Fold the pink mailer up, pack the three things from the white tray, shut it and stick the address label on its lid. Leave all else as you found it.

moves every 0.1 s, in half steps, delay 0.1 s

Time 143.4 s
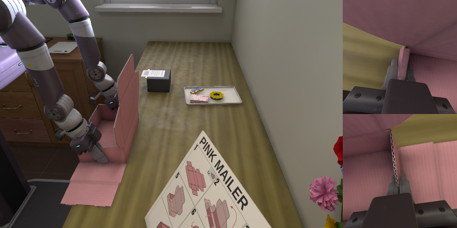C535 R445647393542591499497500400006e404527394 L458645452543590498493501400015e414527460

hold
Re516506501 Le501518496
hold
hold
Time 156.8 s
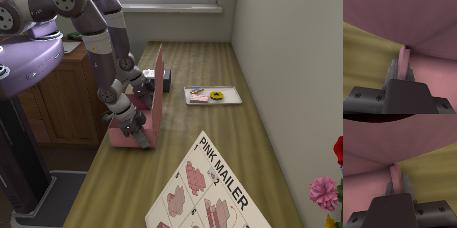C535 R479643409542591497494500400013e437522410 L481643469541591498494501400013e435524477

L498500502
hold
hold
hold
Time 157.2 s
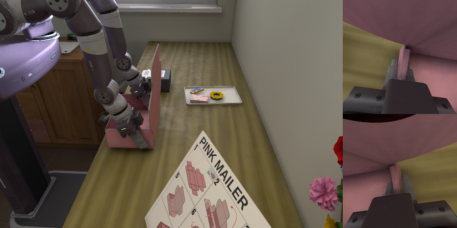C535 R478642408542591498494500400013e437522410 L480643468542591499494501400013e435524477

hold
hold
hold
R500504500500500500500 L498506502500500500500
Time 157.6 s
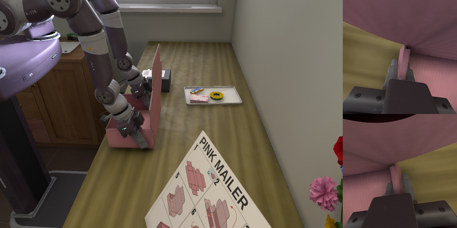C535 R478642408542591498494500400013e437522410 L480642468542591499494501400013e435524477

R498510500 L498512500
R498512500 L498514500
R498512500 L498512502
hold
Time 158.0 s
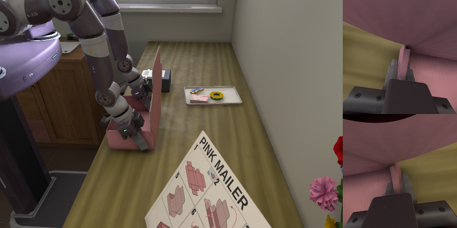C535 R478644408542591498494500400013e438524410 L480645468542591498494501400013e436526477

L498502502
hold
hold
R498498500500500500500 L498498500500500500500
